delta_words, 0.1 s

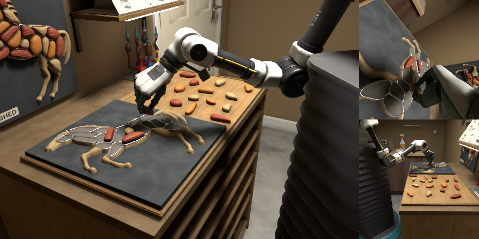R -103 385 785, -28 91 30, -74 -1 -67, 9, tips 15 30 124, 16 62 125, 6 45 63, -10 42 56, -22 42 51. Base. Camera 471, -1 47 88, 100 1 0

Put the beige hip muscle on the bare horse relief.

R right 6 down 6 near 14 tipaway 0 close 9t501511497i501490497m500500500r500500500l500500500 B500500500
